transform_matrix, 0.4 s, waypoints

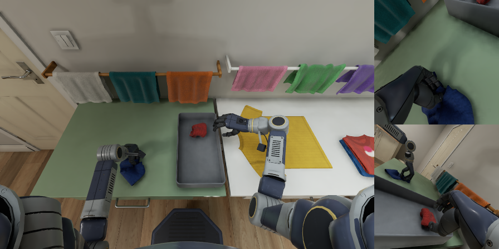R 485 -155 953, 17 44 -88, 33 82 47, 37, tips 15 21 124, 21 73 125, 4 73 125, -13 73 122, -28 76 109. L 400 262 818, -22 1 -98, -98 3 22, 14, tips 15 -33 123, 20 -62 124, 4 -62 123, -12 -62 122, -28 -63 109. Base. Head 0 55. Camera 104 0 1559, 57 0 -82, 0 -100 0
right matrix: -0.930 0.325 0.171 0.485 0.368 0.821 0.437 -0.155 0.002 0.470 -0.883 0.953; gripper: 0.037; thumb: 0.015 0.021 0.124; index: 0.021 0.073 0.125; middle: 0.004 0.073 0.125; ring: -0.013 0.073 0.122; little: -0.028 0.076 0.109
left matrix: -0.035 -0.976 -0.217 0.400 -0.999 0.033 0.014 0.262 -0.007 0.217 -0.976 0.818; gripper: 0.014; thumb: 0.015 -0.033 0.123; index: 0.020 -0.062 0.124; middle: 0.004 -0.062 0.123; ring: -0.012 -0.062 0.122; little: -0.028 -0.063 0.109
base: 0.000 0.000 0.000
head: -0.001 0.961

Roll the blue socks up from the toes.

right matrix: -0.930 0.326 0.171 0.486 0.368 0.821 0.436 -0.154 0.002 0.469 -0.883 0.953; index: 0.021 0.072 0.125; little: -0.028 0.075 0.109
left matrix: -0.026 -0.995 -0.100 0.399 -1.000 0.026 0.002 0.261 0.000 0.100 -0.995 0.813; gripper: 0.000; thumb: 0.018 -0.055 0.116; index: 0.021 -0.050 0.121; middle: 0.004 -0.058 0.123; ring: -0.012 -0.058 0.121; little: -0.027 -0.060 0.109
